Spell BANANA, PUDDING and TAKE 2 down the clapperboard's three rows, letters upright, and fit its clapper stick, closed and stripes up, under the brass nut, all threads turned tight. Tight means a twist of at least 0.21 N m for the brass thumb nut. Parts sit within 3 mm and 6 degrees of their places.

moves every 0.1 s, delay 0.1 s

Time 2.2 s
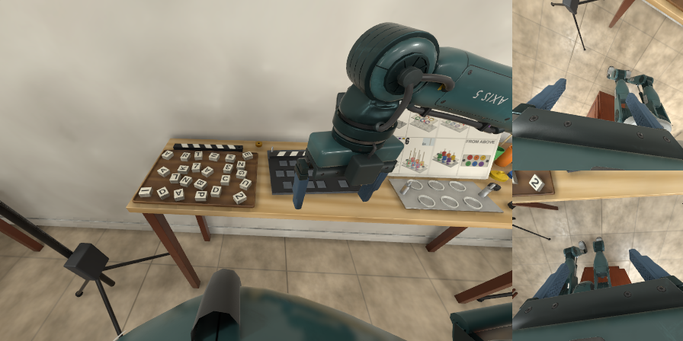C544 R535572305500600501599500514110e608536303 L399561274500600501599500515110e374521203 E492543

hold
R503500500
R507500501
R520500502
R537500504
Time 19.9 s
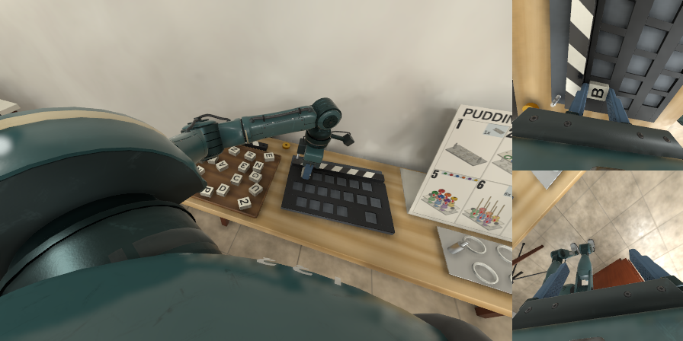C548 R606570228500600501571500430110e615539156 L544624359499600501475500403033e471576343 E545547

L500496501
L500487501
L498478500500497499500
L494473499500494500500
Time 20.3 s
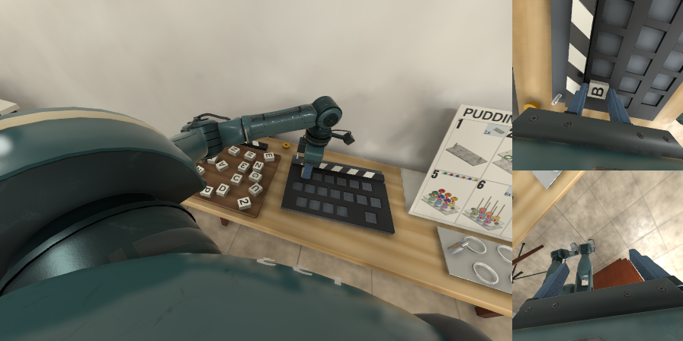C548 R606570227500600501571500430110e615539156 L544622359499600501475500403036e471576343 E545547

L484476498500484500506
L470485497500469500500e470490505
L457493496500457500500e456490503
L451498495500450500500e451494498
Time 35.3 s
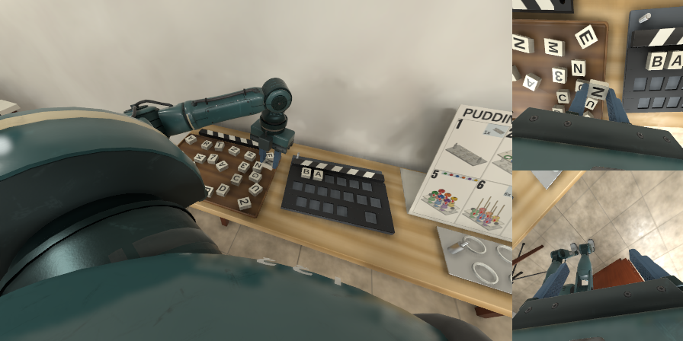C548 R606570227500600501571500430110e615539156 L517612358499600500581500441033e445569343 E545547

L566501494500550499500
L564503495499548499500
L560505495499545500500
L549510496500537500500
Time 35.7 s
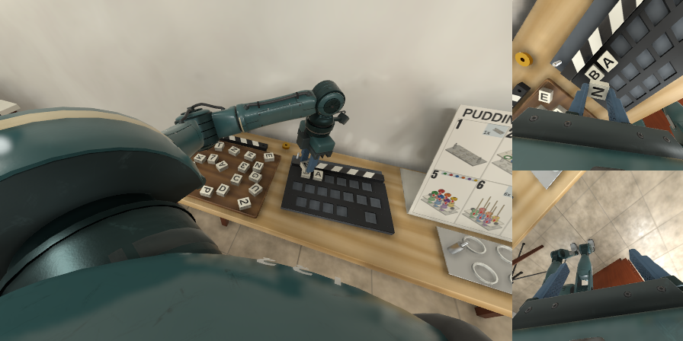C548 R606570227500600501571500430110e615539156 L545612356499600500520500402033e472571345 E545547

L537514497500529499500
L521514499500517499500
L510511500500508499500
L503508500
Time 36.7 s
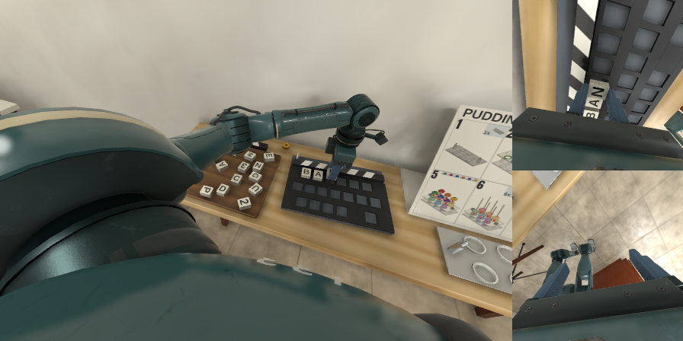C548 R606570227500600501571500430110e615539156 L563619354500600500475500403033e489571342 E545547

L499506499
L499508500500501500500
L500509500
L500509500
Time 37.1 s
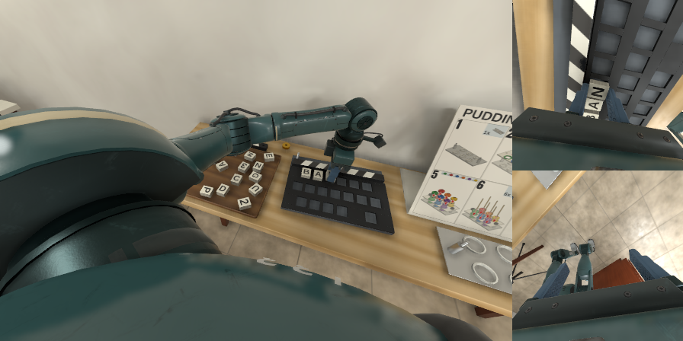C548 R606570227500600501571500430110e615539156 L563622354500600500473500404033e488572341 E545547

L500507500
L500505500
hold
hold
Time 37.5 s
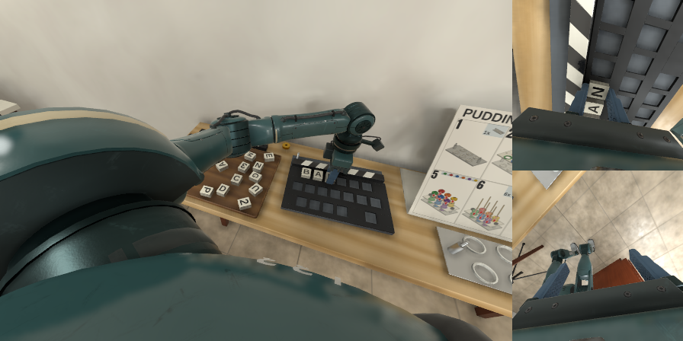C548 R606570228500600501571500430110e615539156 L563624354500600501474501404033e488573341 E545547

L500502500500500500510
L500502500499500500503
L500496500
L501488502500500500500
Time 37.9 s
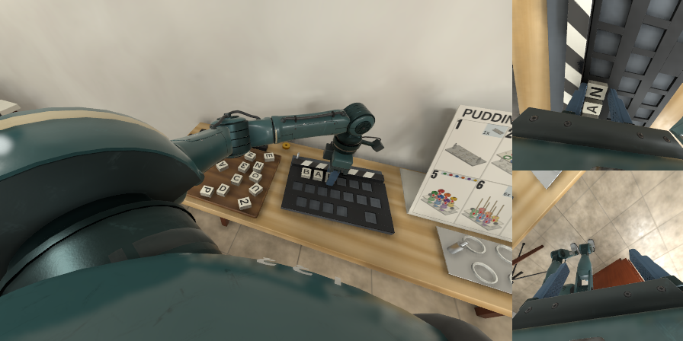C548 R606570228500600501571500430110e615539156 L563624354500600500474500404036e488573341 E545547

L498479501500498500500
L492474501500494500500
L480477503500485500506
L464485507501471500500
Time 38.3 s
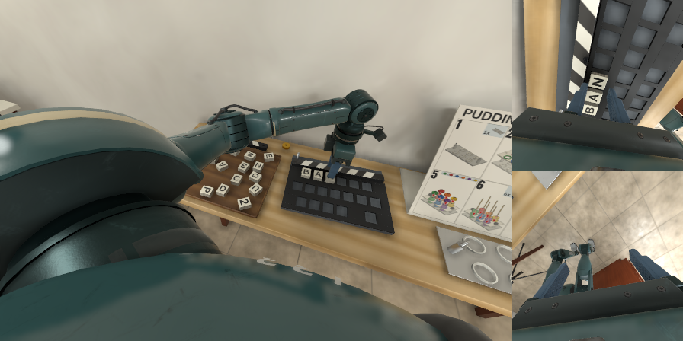C548 R606570228500600501571500430110e615539156 L560615354500600500480500402036e487570342 E545547

L449493509500459500500e452503508
L442497510500453500500e445503505
L438499511500449500500e441502501
L437501511500449500500e441499497
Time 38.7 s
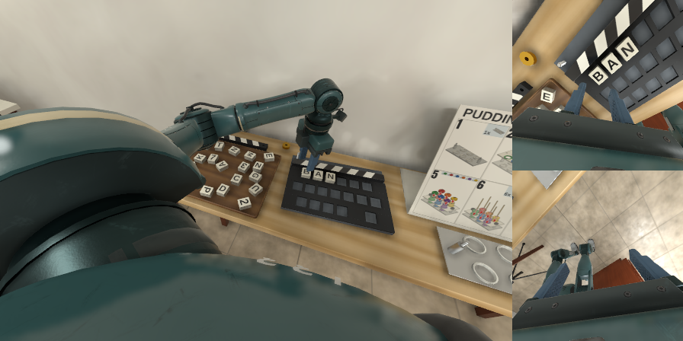C548 R606570227500600501571500430110e615539156 L538612358500600500540500408042e469571345 E545547

L437501511500449500500
L439500511500449500500
L439500511500449501500
L437500511500448501500
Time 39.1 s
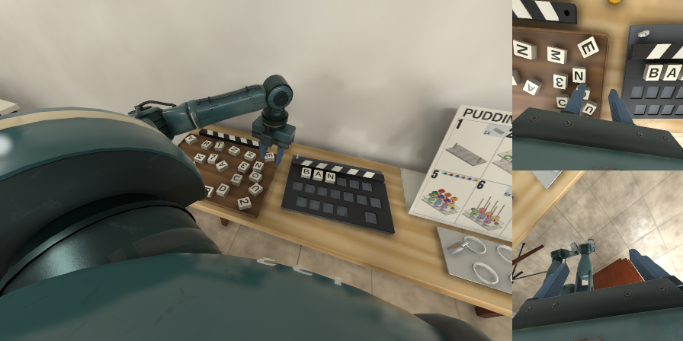C548 R606570227500600501571500430110e615539156 L511612363500600500592500462042e443569343 E545547

L439502511500450500500
L442504511501452500500
L449507509500457501500
L459511507500466501500
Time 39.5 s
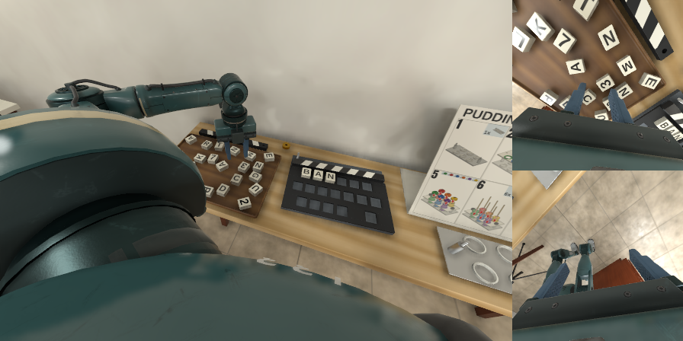C548 R606570228500600501571500430110e615539156 L486613368500600500595500533042e420554335 E545547

L472514506500477500500
L485513503500488500500
L493509501500495500500
L498505500
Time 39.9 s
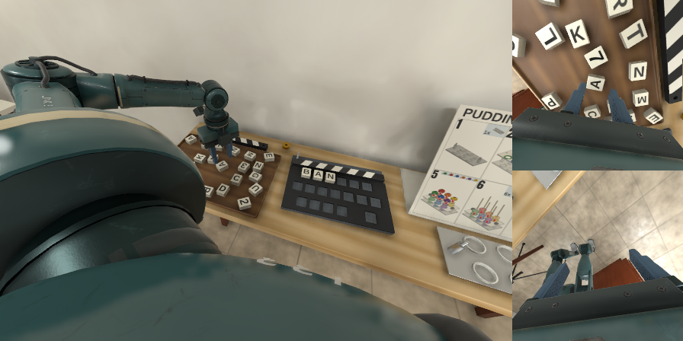C548 R606570227500600501571500430110e615539156 L475618370500600499581500559042e414542332 E545547

hold
hold
hold
L500504499500499500500
L499509497
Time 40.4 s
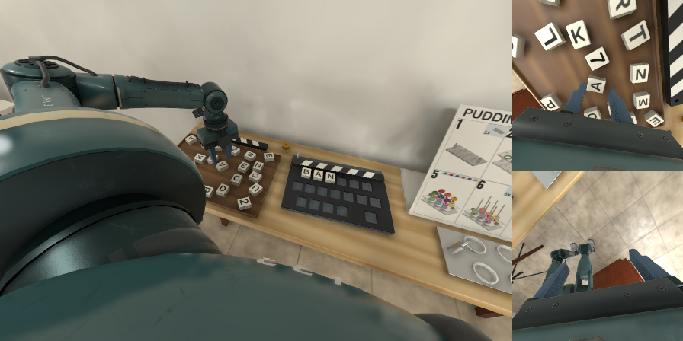C548 R606570227500600501571500430110e615539156 L475619370500600500581500559042e414542332 E545547

L499514498500499500500
L499514499
L500510500
L500506500
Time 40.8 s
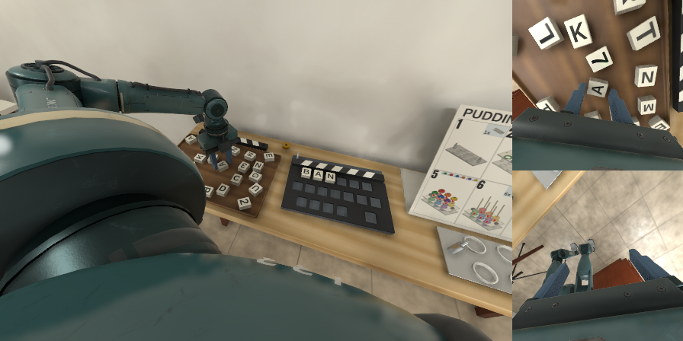C548 R606570227500600501571500430110e615539156 L475624369500600500580500560042e414544332 E545547

hold
hold
L500500500500500500486
hold
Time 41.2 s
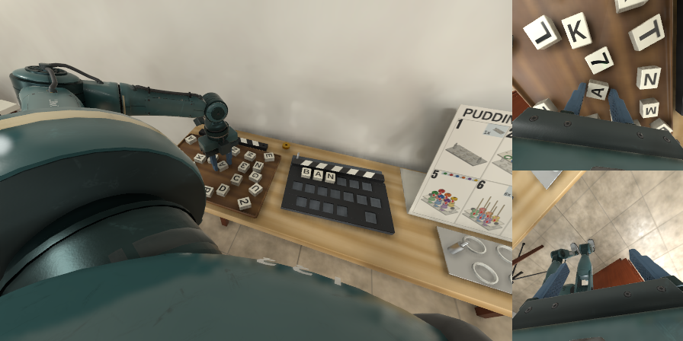C548 R606570227500600501571500430110e615539156 L475626369500600500580500560042e414545332 E545547

hold
hold
hold
hold
L500490500
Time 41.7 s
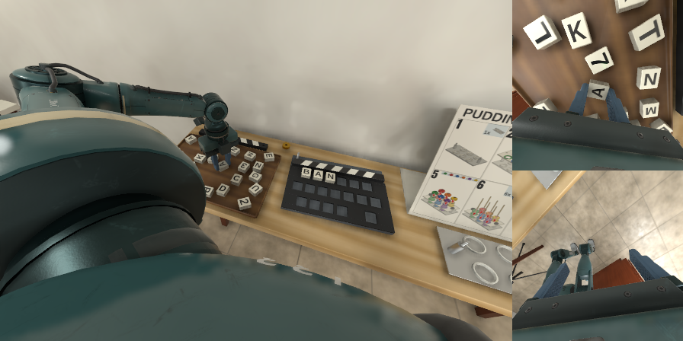C548 R606570227500600501571500430110e615539156 L475626369500600500580500560033e414545332 E545547

L500480500
L504472500500503500500
L512471498500509500500
L527478495500520500500
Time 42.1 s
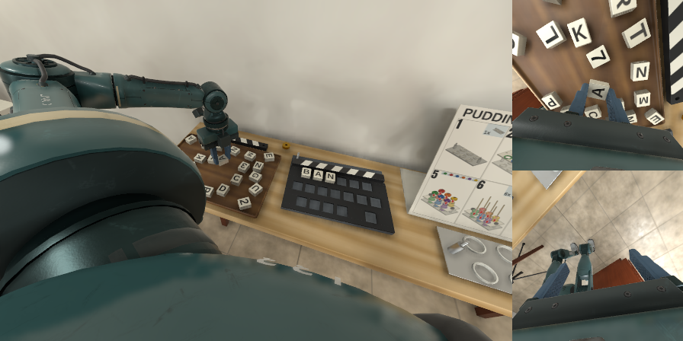C548 R606570228500600501571500430110e615539156 L476617369500600500582500558033e414541332 E545547

L543487493500531500500
L554495491499539500500e537553518
L558499490499542500500e546547518
L560499490500544500500
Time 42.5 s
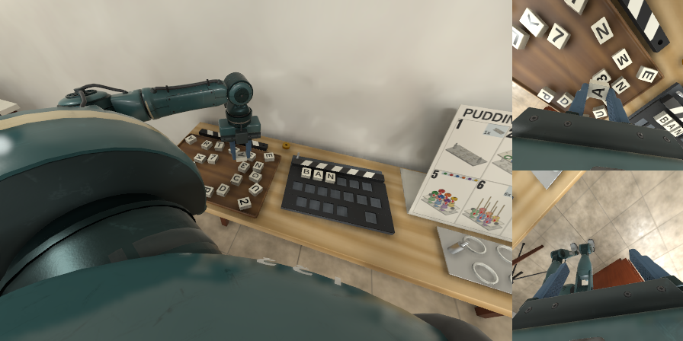C548 R606570227500600501571500430110e615539156 L495612366500600499599500513033e422557336 E545547

L560500489500544500500
L561500489500545500500
L560501489500544500500
L560500489500545500500
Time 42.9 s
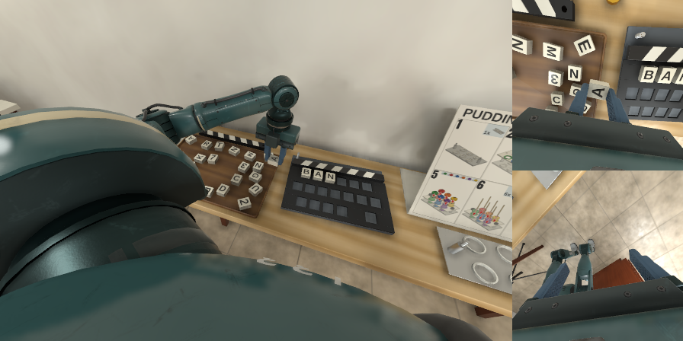C548 R606570227500600501571500430110e615539156 L521612361499600499586500450033e446571343 E545547

L559500490500544499500
L560500489499544499500
L559500489499543500500
L557502490500543500500
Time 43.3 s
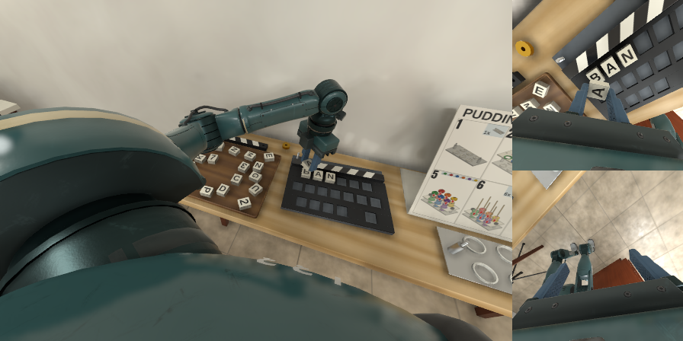C548 R606570227500600501571500430110e615539156 L547612356499600499538500407033e471573344 E545547

L554505491500541500500
L544509493500532499500
L534513494500525499500
L520513497500515499500
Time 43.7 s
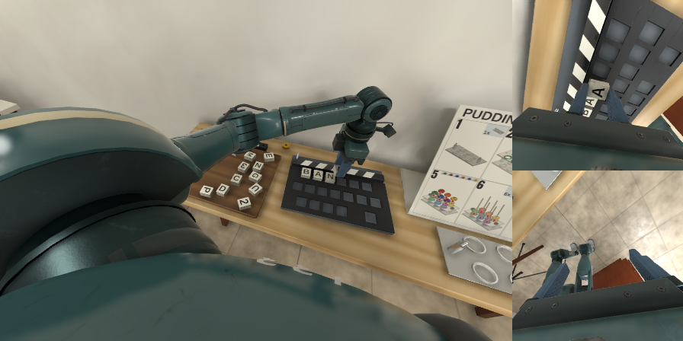C548 R606570228500600501571500430110e615539156 L568615352499600500485500401033e493569341 E545547

L509510499500507500500
L502507500
L500504500
hold
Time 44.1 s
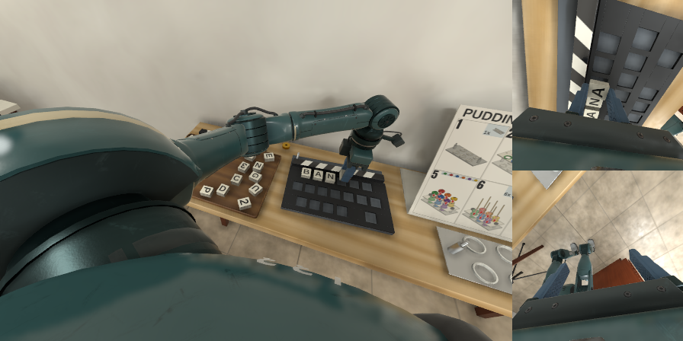C548 R606570228500600501571500430110e615539156 L572619351499600500474500403033e498569338 E545547

L500500500
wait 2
L500503499500501500500
L499506499
L499509499
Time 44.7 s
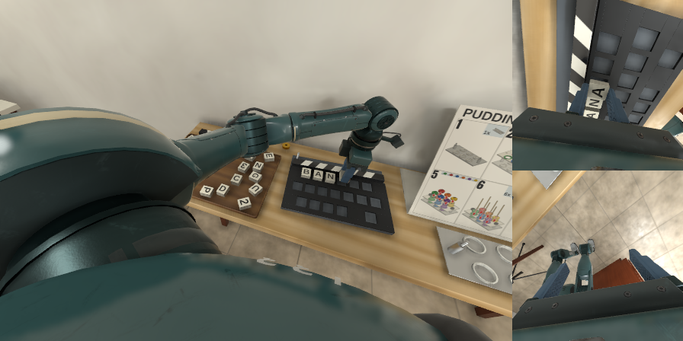C548 R606570227500600501571500430110e615539156 L572620351499600500474500403033e498570338 E545547

L499510500
L500509500e499501500
L500507500e499499501
L500505500
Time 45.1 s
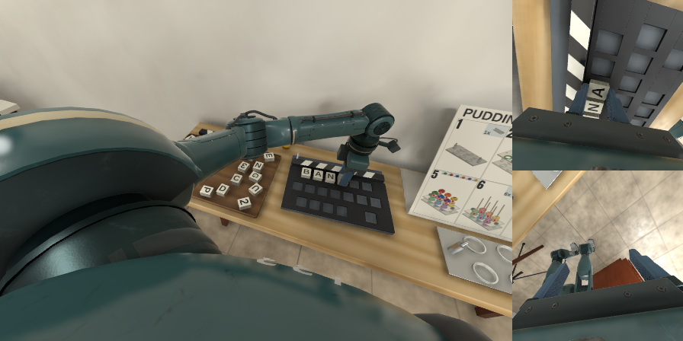C548 R606570227500600501571500430110e615539156 L572623351499600500474500404033e497571338 E545547

hold
hold
L500502500500500500510
L500502500500500500503
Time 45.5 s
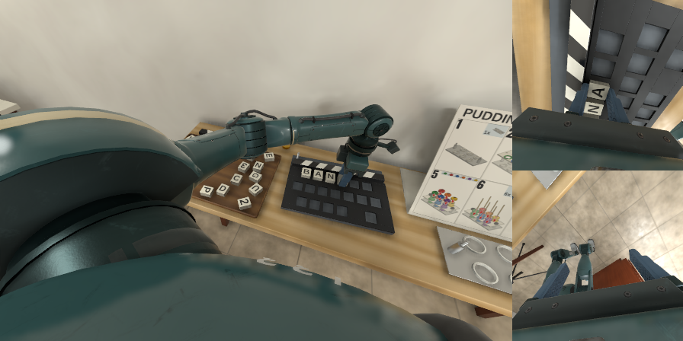C548 R606570228500600501571500430110e615539156 L572624351500600501474500403033e497571338 E545547

L500497500
L500487500
L498478501500502500500
L494474503500504500500
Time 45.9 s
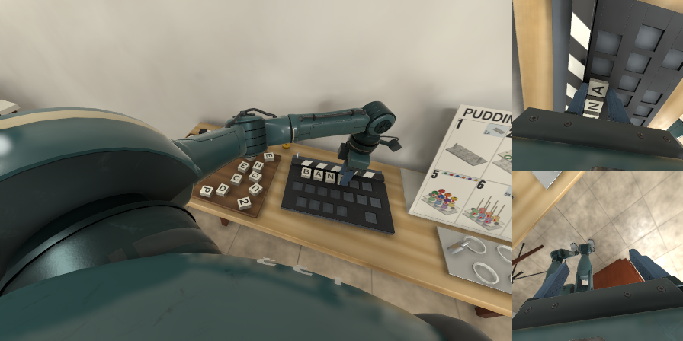C548 R606570227500600501571500430110e615539156 L571621351500600501473501404036e497570338 E545547

L483477507499510500506
L468485513499519500500
L455493519499527501500
L448498522499531501500
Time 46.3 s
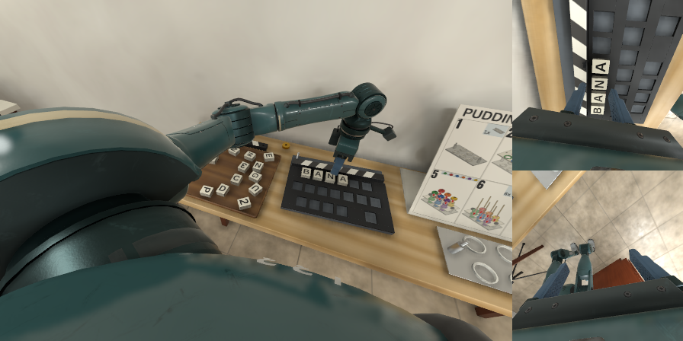C548 R606570228500600501571500430110e615539156 L562612355500600501454501411042e490567343 E545547

L446500523499533501500
L445500523499534501500
L445500523499534500500
L446501522498534500500
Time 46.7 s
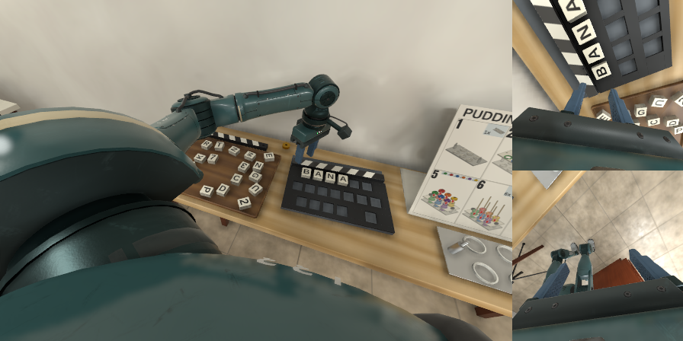C548 R606570227500600501571500430110e615539156 L539612365500600501418501443042e468565348 E545547

L446500523498534501500
L446500523499534501500
L446500523499534500500
L445500523499534500500
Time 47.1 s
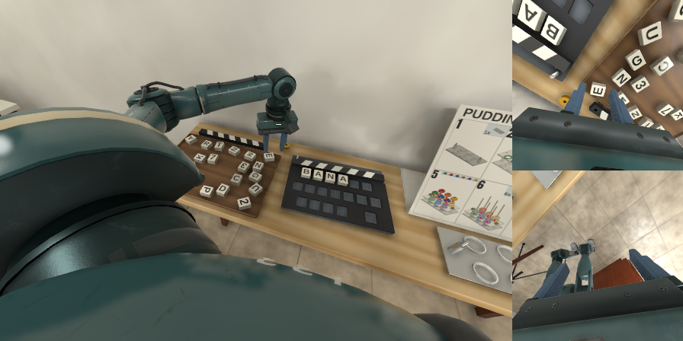C548 R606570227500600501571500430110e615539156 L515612375500600500400500490042e447560347 E545547

L447501523499533500500
L450504522499532500500
L456508519500528500500
L464513515500523500500
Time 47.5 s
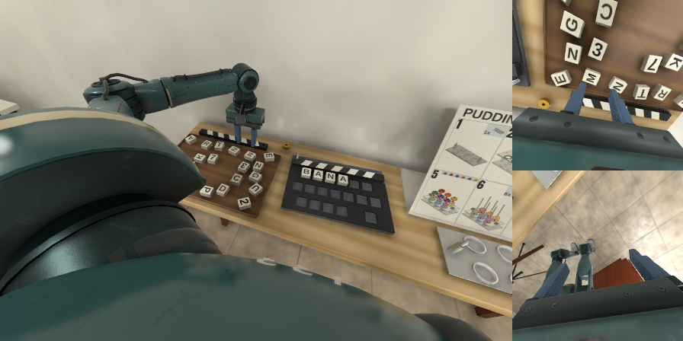C548 R606570227500600501571500430110e615539156 L493613385500600500407500537042e432554342 E545547

L476514510500515500500
L487512505500508500500
L495509502500504500500
L499505501
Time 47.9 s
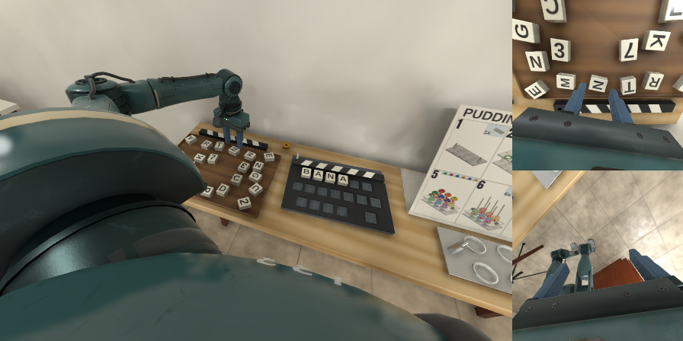C548 R606570227500600501571500430110e615539156 L484619389501600500416500554042e427553340 E545547

hold
hold
hold
L501504499
L501509499
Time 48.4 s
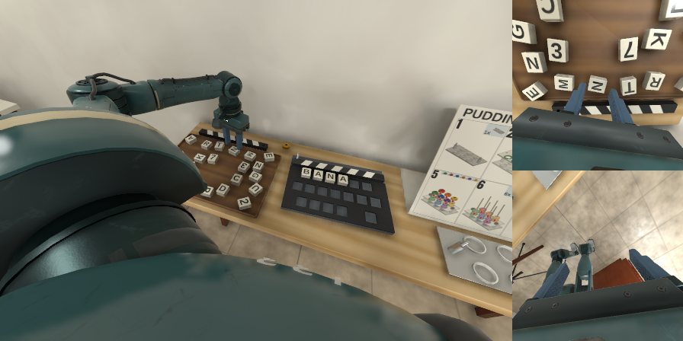C548 R606570227500600501571500430110e615539156 L483619389501600500416500555042e427553340 E545547

L501513499
L500514500
L500511500
L500506500
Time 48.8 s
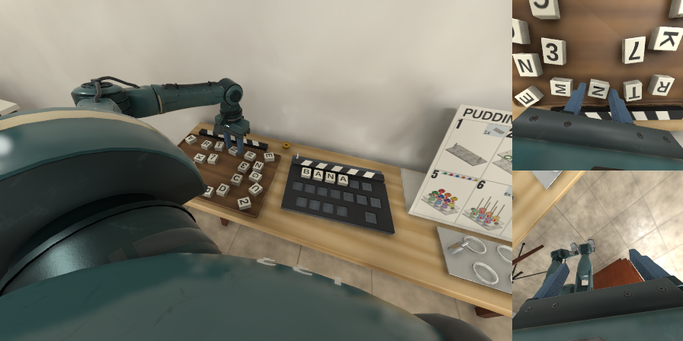C548 R606570227500600501571500430110e615539156 L484625389501600500416500555042e427554340 E545547

hold
hold
L500500500500500500486
hold
hold
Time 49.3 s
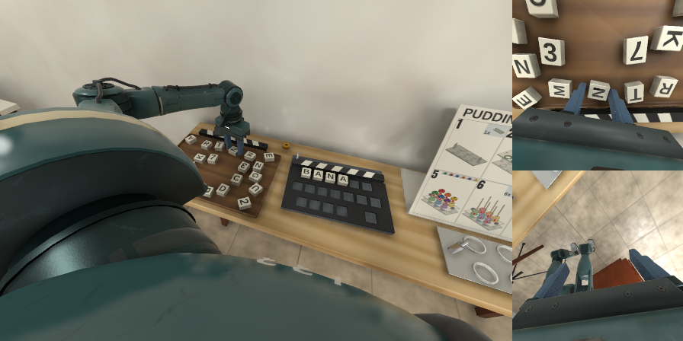C548 R606570228500600501571500430110e615539156 L484626389501600500416500555042e428555340 E545547

hold
hold
hold
L500490500
L500480500500499500500
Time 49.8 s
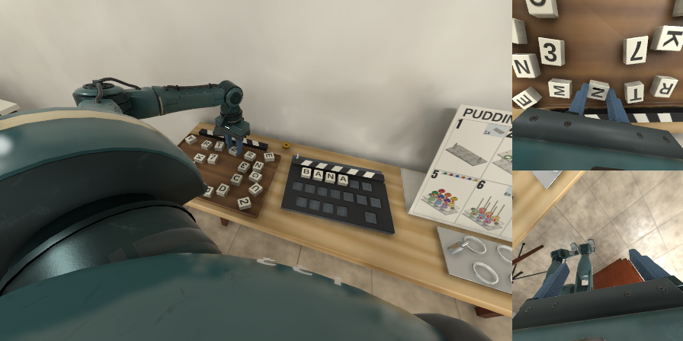C548 R606570227500600501571500430110e615539156 L484626389501600500416500555033e428555340 E545547

L504472498500497500500
L512472495500494500500e504492504
L527479489500485501500
L542487483500476501500
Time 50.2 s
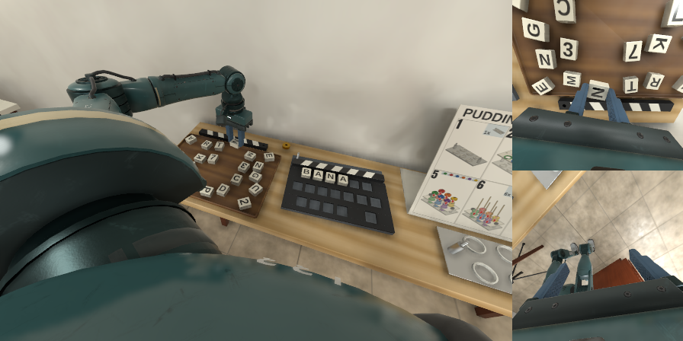C548 R606570228500600501571500430110e615539156 L487614388500600501413500548033e427552340 E545547

L553495478501471500500
L559498477501468500500
L560500476501467500500
L560500476501466500500
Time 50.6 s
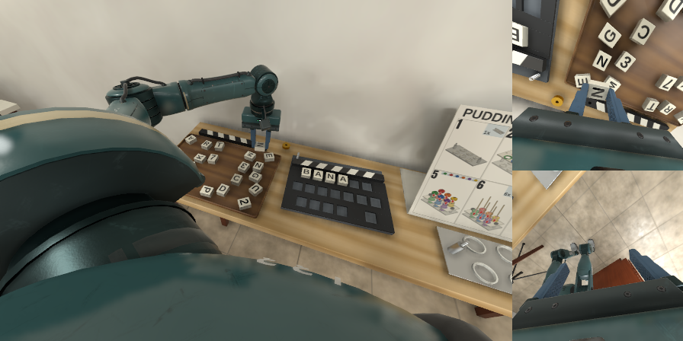C548 R606570227500600501571500430110e615539156 L510612378500600500400500507033e439557345 E545547

L560501475501466500500
L561500475501465499500
L559500476501466499500e552508500
L559500476501466499500
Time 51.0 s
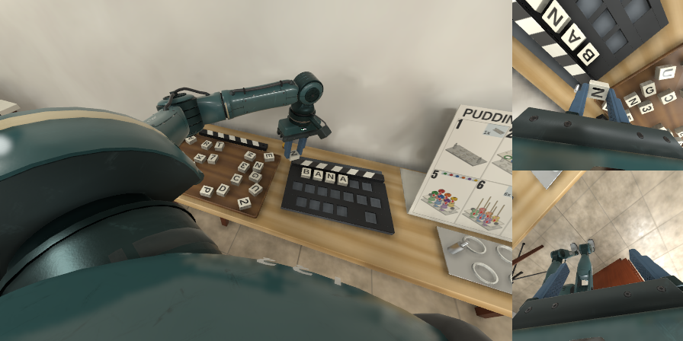C548 R606570227500600501571500430110e615539156 L537612367500600500409500457033e461564348 E545547

L560499476501466499500
L560500476501466499500
L559502477501467499500
L555505478501469499500
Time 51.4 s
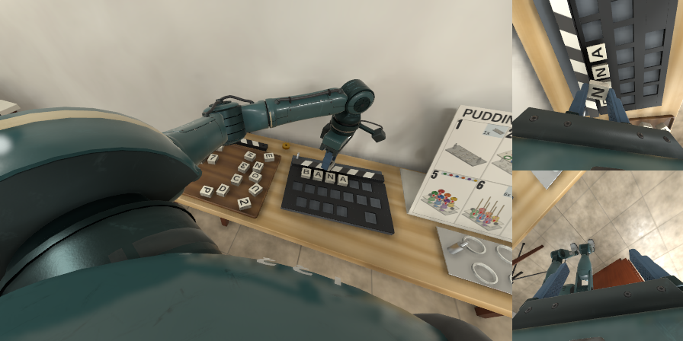C548 R606570228500600501571500430110e615539156 L562613357500600500441500419033e485566345 E545547

L545508482501475499500
L533512487501481499500
L520512493501488499500
L510510496500495500500
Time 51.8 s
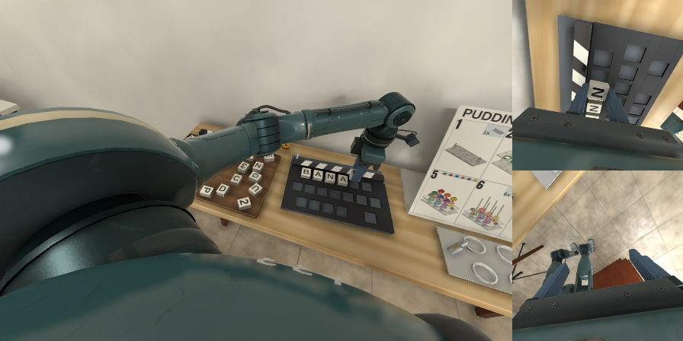C548 R606570228500600501571500430110e615539156 L579617349500600500471500404033e504567336 E545547

L503506499500498500500
L500503500
hold
hold
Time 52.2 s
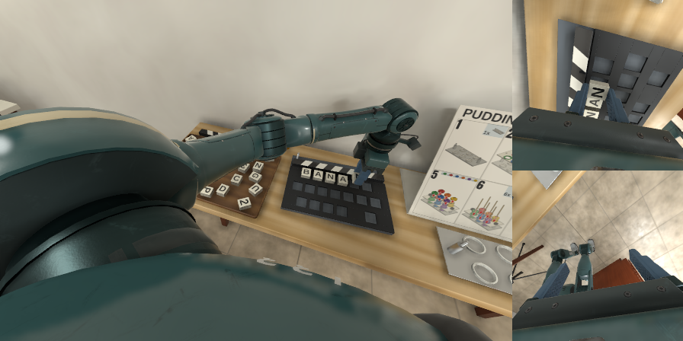C548 R606570228500600501571500430110e615539156 L581619349500600500474500403033e507568334 E545547

hold
L500503500
L499506499
L499510499
L499512500
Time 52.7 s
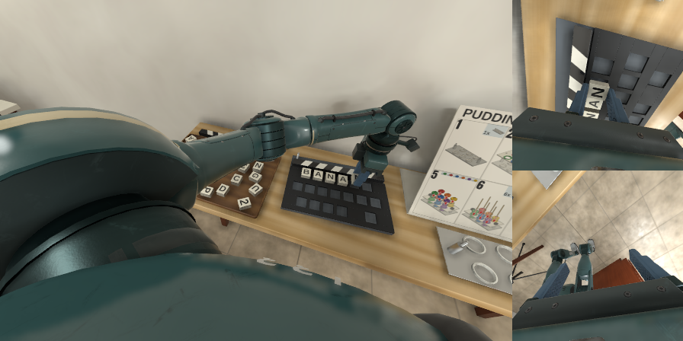C548 R606570227500600501571500430110e615539156 L581621348500600500474500403033e507568334 E545547

L500510500
L501507499
L500505500
hold
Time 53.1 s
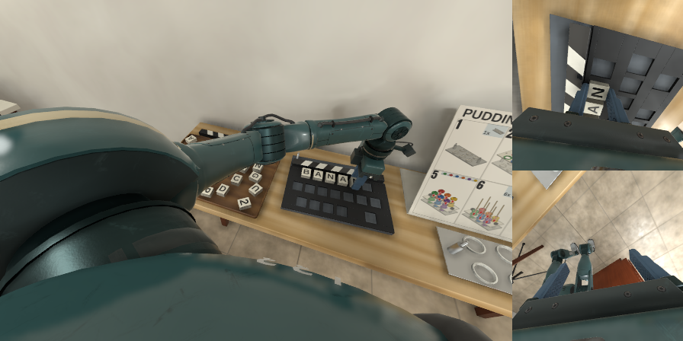C548 R606570228500600501571500430110e615539156 L581625348500600501474500403033e507570333 E545547

hold
L500500500
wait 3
L500500500500500500510
L500500500500500500503
L500497500
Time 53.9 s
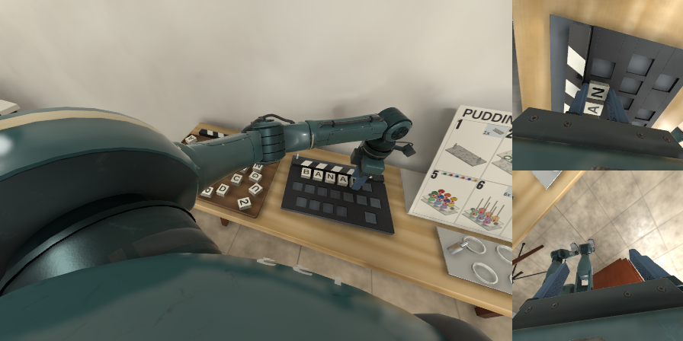C548 R606570227500600501571500430110e615539156 L581625348500600500474500403035e507570333 E545547

L500490501
L498482501
L493476501500499500500
L483477503500496500506
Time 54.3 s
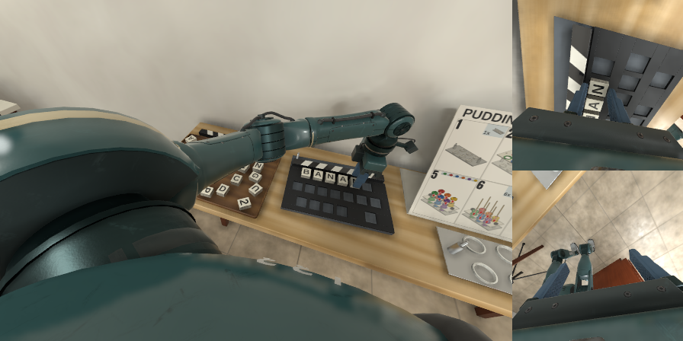C548 R606570227500600501571500430110e615539156 L580621348500600501474500403036e506569334 E545547

L466484507500493500500
L451492510499491500500
L441497513499490501500
L438500514500489501500
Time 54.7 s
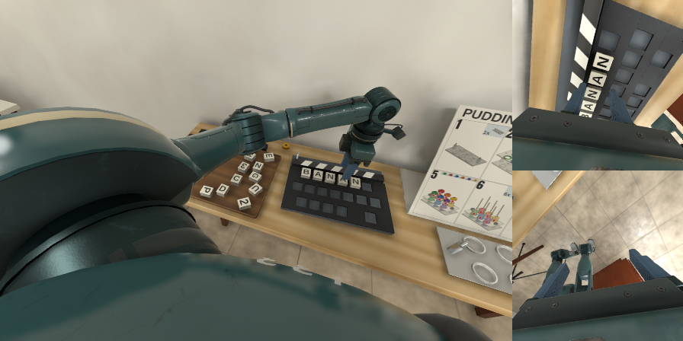C548 R606570228500600501571500430110e615539156 L567613351500600500483501401042e493570340 E545547

L436501514500488500500
L435501514499488500500
L436500514499488501500
L436500514499488501500e439489500
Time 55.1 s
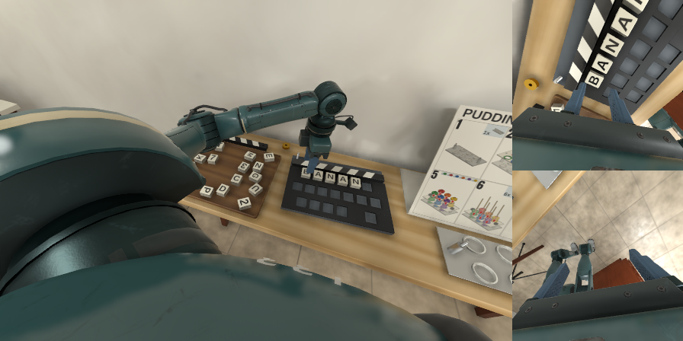C548 R606570227500600501571500430110e615539156 L541613358500600501500501400042e467572345 E545547

L437501513499488500500
L436501514499488500500
L437500514500488501500
L437500514500488501500
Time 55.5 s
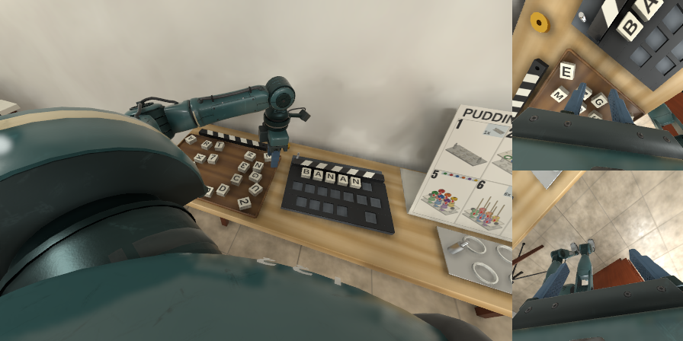C548 R606570227500600501571500430110e615539156 L513613364500600500518500402042e441566343 E545547

L437500514500488500500
L437500514499488500500
L436500514499488500500
L437500514500488500500
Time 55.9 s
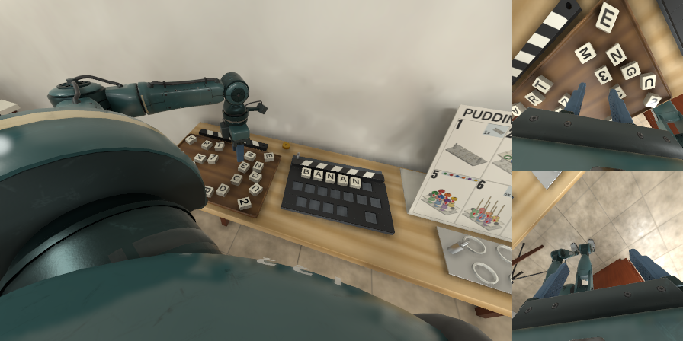C548 R606570228500600501571500430110e615539156 L486613370500600500535500406042e419550335 E545547

L437499514500488500500
L438500514500488500500
L440503514500489500500
L446506512500490500500
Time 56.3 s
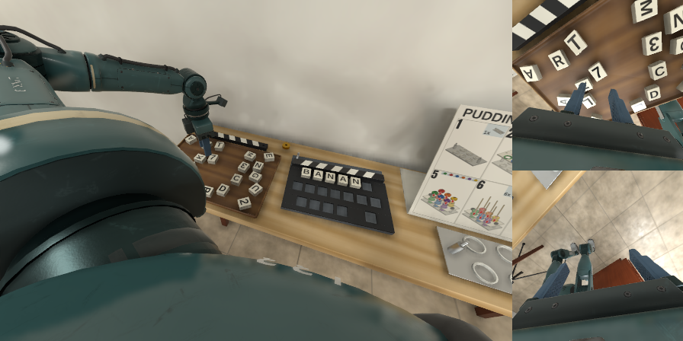C548 R606570228500600501571500430110e615539156 L458613376500600500551500414042e410529326 E545547

L456510509500492501500
L469513507500494501500
L483513504
L492510501500498500500
